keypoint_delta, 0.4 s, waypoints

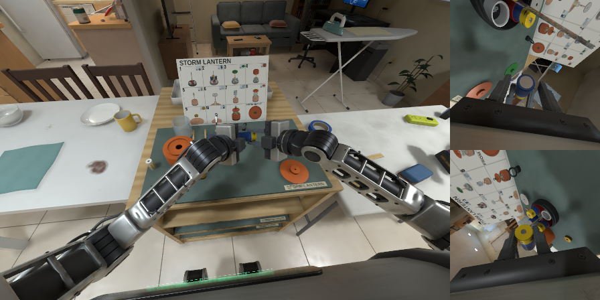R 90 366 356, -60 49 63, 6 82 -57, 32. L 56 365 351, 49 47 73, -6 -82 57, 56. Base. Head -6 51. Camera 1327, 0 78 63, 100 0 0

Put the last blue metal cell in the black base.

R500500500499486510501514490 L499500500504545469497455531 B500500500
